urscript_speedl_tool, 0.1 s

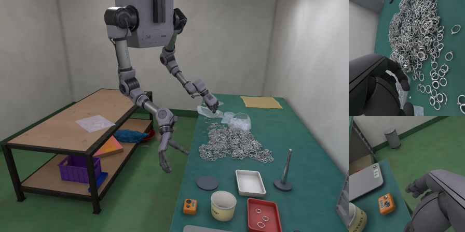R 22 575 886, 66 65 -36, -67 32 -67, 96, tips 15 -12 123, 26 105 124, 5 106 125, -16 106 122, -40 102 103. L 289 618 1616, 36 88 30, -49 -9 86, 9, tips 15 -29 109, 22 -63 110, 5 -44 74, -11 -40 66, -27 -38 59. Base. Camera 723, 0 38 93, 100 -1 0

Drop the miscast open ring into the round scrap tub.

speedl(in_tool([0.000, 0.000, 0.000, 0.00, 0.00, 0.00]), a=5) # right
rq_move(0) # right
set_thumb([0.000, 0.000, 0.000]) # right
set_index([0.000, 0.000, 0.000]) # right
set_middle([0.000, 0.000, 0.000]) # right
set_ring([0.000, 0.000, 0.000]) # right
set_little([0.000, 0.000, 0.000]) # right
speedl(in_tool([0.006, 0.001, 0.035, -0.11, 0.24, -0.62]), a=5) # left
rq_move(230) # left
set_thumb([0.000, 0.000, 0.000]) # left
set_index([0.000, 0.000, 0.000]) # left
set_middle([0.000, 0.000, 0.000]) # left
set_ring([0.000, 0.000, 0.000]) # left
set_little([0.000, 0.000, 0.000]) # left
set_base([0.000, 0.000, 0.00])
